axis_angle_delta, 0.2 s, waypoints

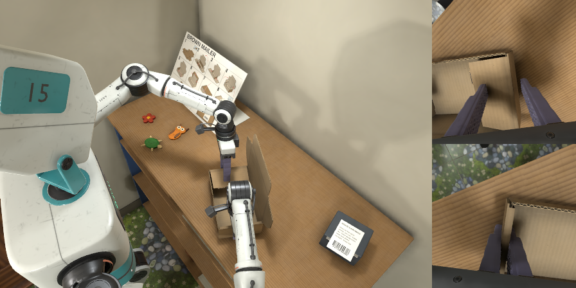R 454 -137 16, 1 0 -100, 36 93 0, 9. L 530 68 71, -7 -15 -99, 35 92 -17, 59. Base. Camera 180 -496 979, 32 58 -75, 87 -49 0

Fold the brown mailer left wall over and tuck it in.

right position: 0.0 0.0 0.0; rotation: 0.27 0.85 -0.45 0.3; gripper: 0.7
left position: -0.1 -0.3 -2.0; rotation: 0.92 -0.38 0.00 8.6; gripper: 3.6
